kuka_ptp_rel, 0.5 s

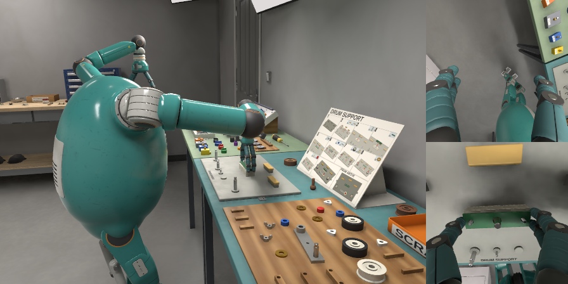R joints 77 34 -63 83 -103 93 -8, 491 -71 41, 0 -1 -100, -34 -94 1, 110, tips 0 -64 146, 12 64 147, -12 64 147. L joints 101 120 -73 101 -70 111 -44, 260 542 327, -1 2 -100, 65 -76 -2, 126, tips 0 75 145, 12 -74 147, -12 -74 147. Torso joints 488. Base. Camera -294 -1164 469, 48 84 -24, 86 -50 -2

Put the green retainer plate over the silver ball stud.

R: PTP_REL {A1 0.29, A2 0.16, A3 0.19, A4 0.23, A5 0.30, A6 0.35, A7 0.13}
R: GRIP(95.6)
